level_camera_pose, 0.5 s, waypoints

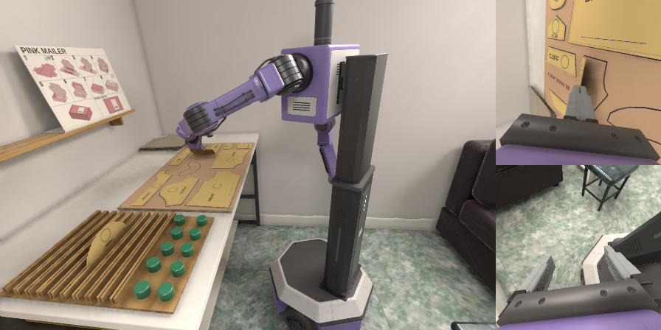R 556 820 1115, 42 75 -51, -59 -19 -78, 94. L -277 421 1188, 10 71 70, -10 71 -70, 1. Base. Camera 1286, -3 41 91, 100 7 0
R639705529542575449441481422094 L431605547510571570490571430001 B500500500

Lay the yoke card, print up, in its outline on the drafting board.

L431607547510571570490571430034
